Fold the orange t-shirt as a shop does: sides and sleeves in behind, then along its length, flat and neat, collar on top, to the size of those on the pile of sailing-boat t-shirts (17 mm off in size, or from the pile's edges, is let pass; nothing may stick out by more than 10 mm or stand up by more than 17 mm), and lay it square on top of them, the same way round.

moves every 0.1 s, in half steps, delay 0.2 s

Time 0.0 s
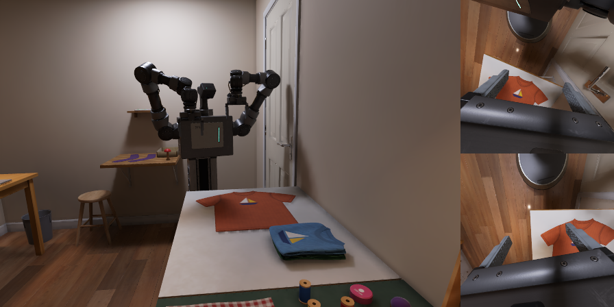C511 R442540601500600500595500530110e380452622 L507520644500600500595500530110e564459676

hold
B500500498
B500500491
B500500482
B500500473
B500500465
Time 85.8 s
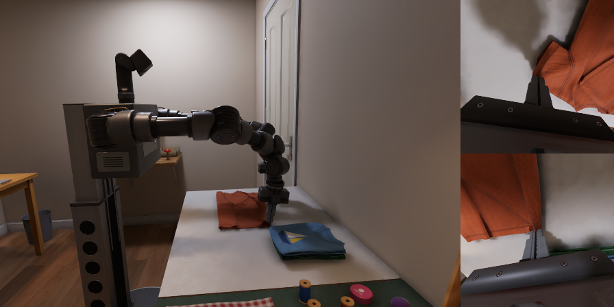C511 R533612482486599499599514508002e493516456 L546606564501600500400501491002e487517579

hold
hold
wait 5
R502502500 L502502500
R504506501501500496500 L504506501501500496500
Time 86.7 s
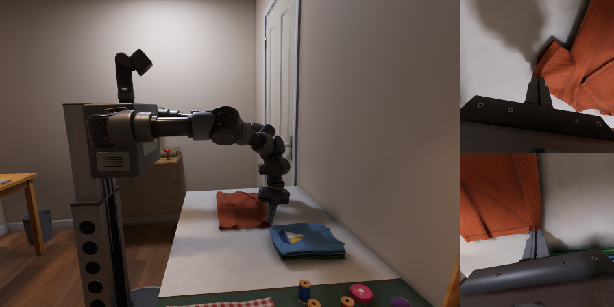C511 R533612482485599499599515508002e493516456 L547607564501600500400501491002e487518579

R504510501501500492500 L506512501501500492500
R504510501501500490500 L510516503499500490500
R504508501501500492500 L510518501499502490500
R504506501501500490500 L512520502501500490500
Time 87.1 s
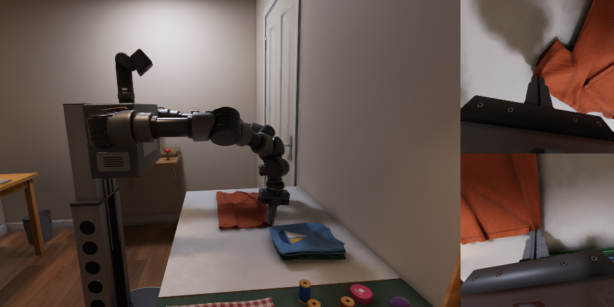C511 R534614482490599499599510508002e493517454 L548609564505600501401505491002e488518582

R504504499501500490500 L512522502501500490500
R504504499501500490500 L512522502501500492500
R502502500501500492500 L512518500499500492500
R502500502501500494540 L508516501501500494540
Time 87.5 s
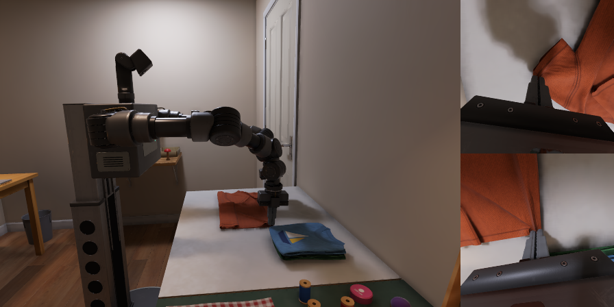C511 R535615482497600500600503509002e493516450 L550613565512599501401512492002e487521584

R500500502501500496540 L504510501500500498540
R500500500500500500540 L502504500500500500540
R500500498500500500537 L500498500500500500533
hold
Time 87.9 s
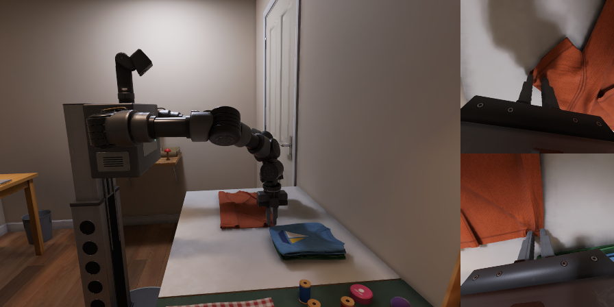C511 R535615482500600501600500508027e493516448 L552615565514599501401514492032e487522584

L500498500
hold
hold
hold
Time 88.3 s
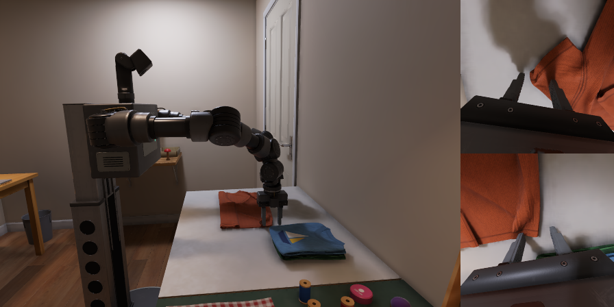C511 R535615482500600501600500508050e493516448 L552615565514599501401514492050e487522584

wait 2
R498490500 L500492500
R498478502 L498480500
R499460506 L487462494500500502500
R497446512 L473446489499500506500
R493436523 L454436484498500512500
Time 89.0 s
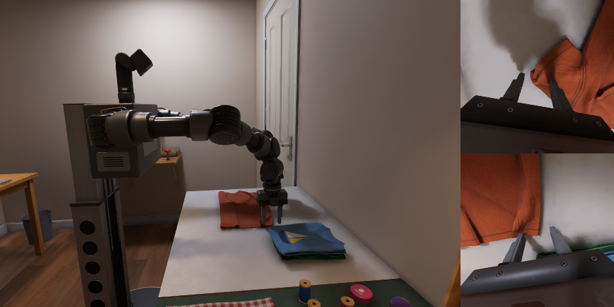C511 R535613483500600501600500508050e493513447 L551613565514599501401514492050e488519585

R490436531 L438436478498500516500
R490444535 L427442475498500516500
R492454535 L424452476498500516500
R495470528 L432468479498500512500
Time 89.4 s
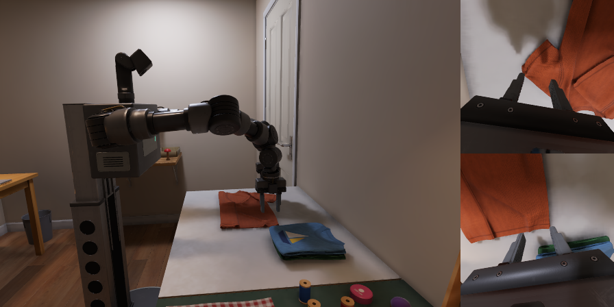C511 R534600487500600501600500508050e492505449 L541600561506600500401506492050e487508591

R498482518 L444482483
R499492506 L467492490
hold
R500500500 L498500500
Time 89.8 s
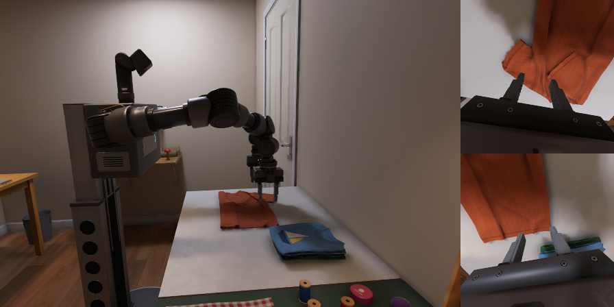C511 R533594492500600500600500508050e492502452 L528594557500600499400500492050e486503596

hold
hold
R498504500500500500503 L491500505
R496508499500500500510 L483502510500500500504
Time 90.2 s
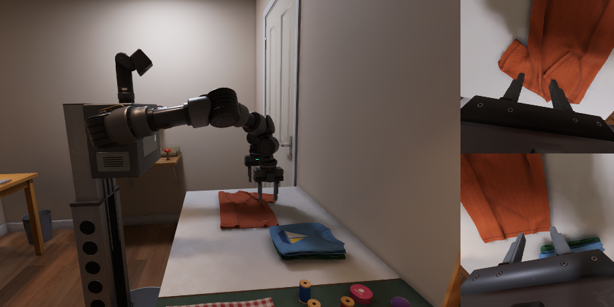C511 R533594492500600501600500508050e492502452 L528594557500600499400500492050e486503596

R492514497 L472504517
R490518497498500500509 L463506524500500500505
R489522495 L454510528
R488524497500500500508 L452514528502500500504
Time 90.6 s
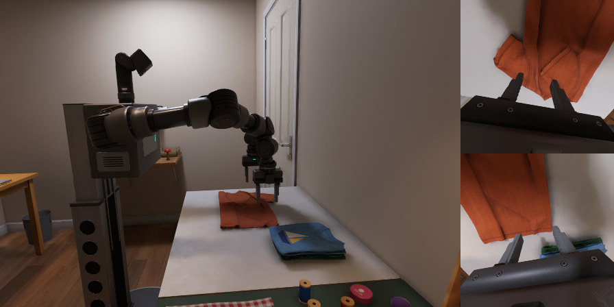C511 R532597492500600500600500509069e492504451 L522595560500600500400500492058e484503603

R491524495 L452518528
R493526495 L455520525500500500504
R495526495 L459522525
R496526499 L461524525
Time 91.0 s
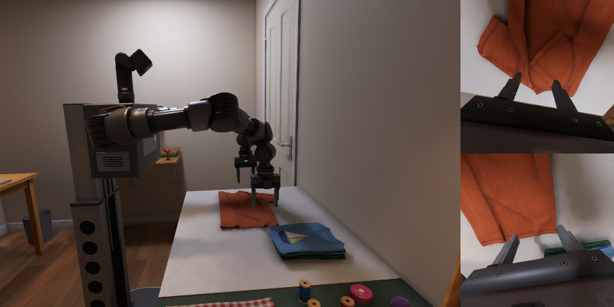C511 R530602491500600500600500508077e492507449 L513598566500600500400500492066e482504612

R498526500 L461526525
R498528498 L461528521500500502500
R498528498 L463532522
R498526498 L465534520501500504503
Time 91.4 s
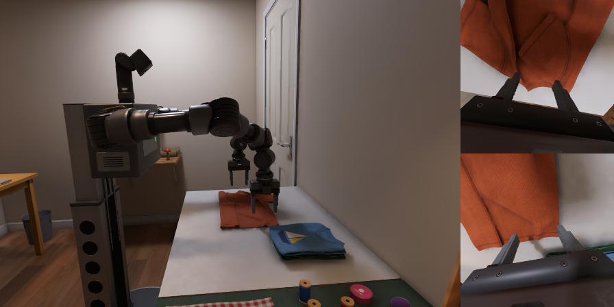C511 R529608491499600500600501508077e493511450 L505604571500600500400500492066e480508619

R498526498 L469538518
R498524500 L474538515
R500518500 L482530512500500502500
R500512500 L487522508
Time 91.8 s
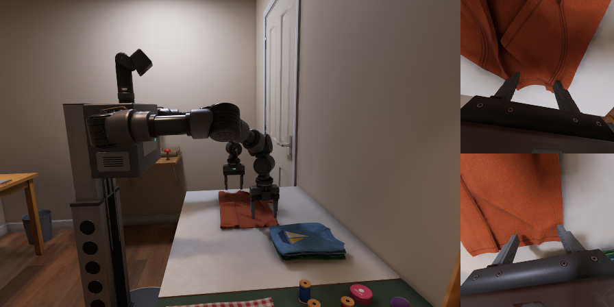C511 R529613490499600500600501509077e493514450 L498611575498600501400498492069e479513623

hold
hold
hold
hold
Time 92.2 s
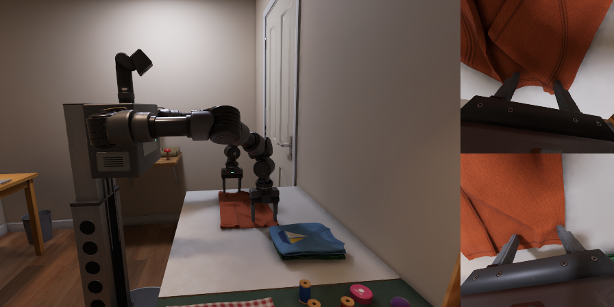C511 R529615490500600500600500509077e493515450 L497614576497600500400497492069e478515624

hold
R500500500 L500502500
R500504500 L498504500
L498504500
R500506500 L500504500
R500504500 L500504500
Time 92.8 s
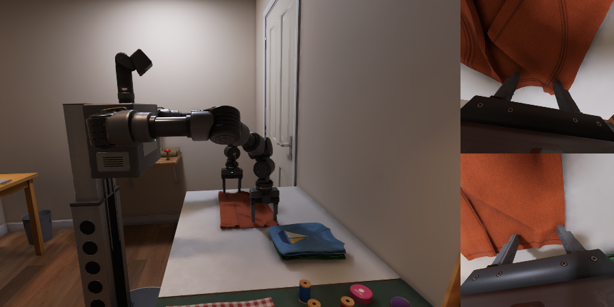C511 R529615490500600500600500508077e493516450 L497615576497600500400497492069e478515624

R498506500 L500506500
R500504500 L500506500
R500504500 L500504500
R500504500 L500504500
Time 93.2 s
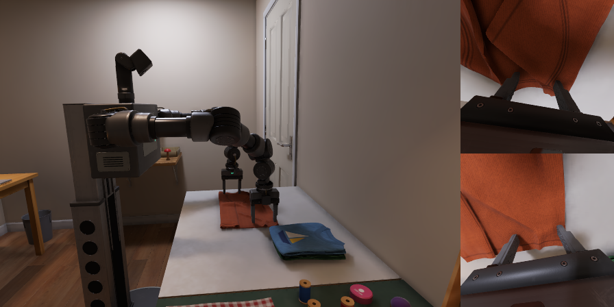C511 R529616490500600500600500508077e493517450 L497616576497600500400497492069e478516624

R498506500 L500504500
hold
L500502500500500500497
L500502500500500500508
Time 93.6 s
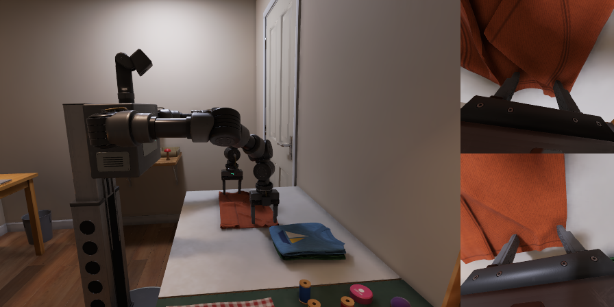C511 R529617491500600500600500508077e493517451 L497617576497600500400497492069e478517624

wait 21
R500502500
hold
R500504500 L498502500
L500504500
hold
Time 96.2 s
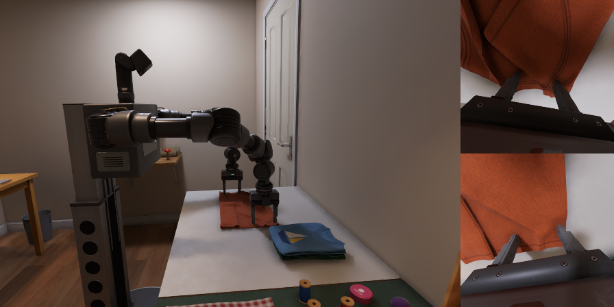C511 R529617490500600500600500508077e493517451 L497617576497600500400497492067e478517624

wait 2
L500504500
R500504500498502500505 L500504502500500500507
L499504504
R500504500500500500509 L499504508500500500512
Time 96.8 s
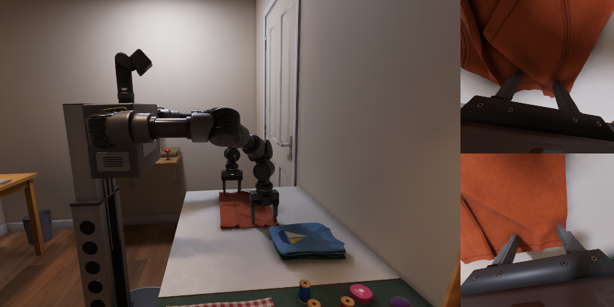C511 R529617490500600500600500508077e493517451 L497617576497600500400497492067e478517624

L499504510
R500504500500500500504 L499504510500500500505
L500504512
L501504510
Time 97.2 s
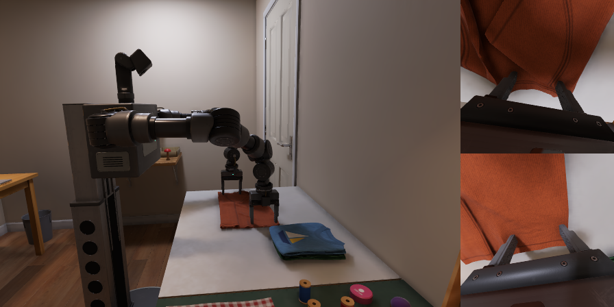C511 R529617490500600500600500508089e493517451 L496617577498600500400498492083e478517625

hold
hold
L500504502
hold
hold
